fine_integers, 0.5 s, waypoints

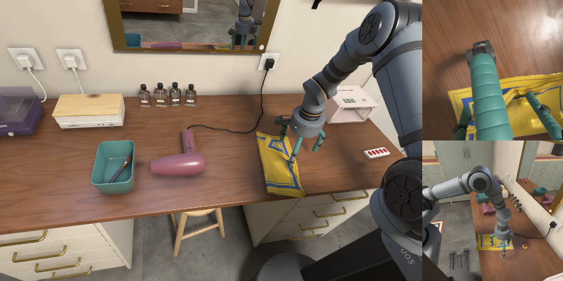R 70 -444 21, -17 0 -99, -36 93 6, 128. Base. Camera 552 8 645, -20 -64 -74, -98 18 11
7016,-44429,2110,5491,-29197,-451,12798,0,0,0

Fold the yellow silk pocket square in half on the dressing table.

7016,-44428,2910,5473,-29169,-431,12795,10,0,0
